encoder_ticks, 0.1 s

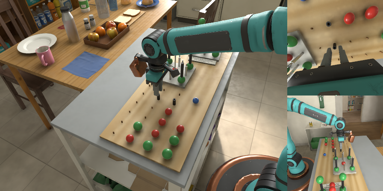R joints 11 -3 115 0 67 -11, 594 -99 61, 0 0 -100, 0 100 0, 23. Camera 288 502 689, 39 -61 -69, -88 -47 -7
2169,2017,3361,2051,2813,1928,23

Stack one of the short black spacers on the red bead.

2169,2019,3368,2051,2803,1928,23
